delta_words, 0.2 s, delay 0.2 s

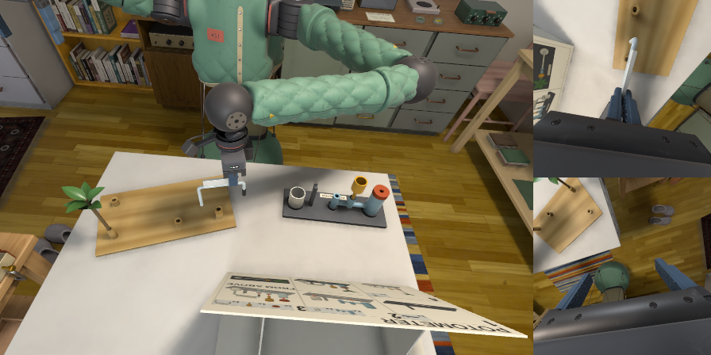R -487 312 627, 0 100 0, -99 0 14, 110. L -49 538 431, 0 100 0, -19 0 98, 4. Camera 713, 4 77 63, 100 -6 0

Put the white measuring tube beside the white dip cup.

R left 1 away 1 L right 96 up 20 away 17 cw 6 close 4
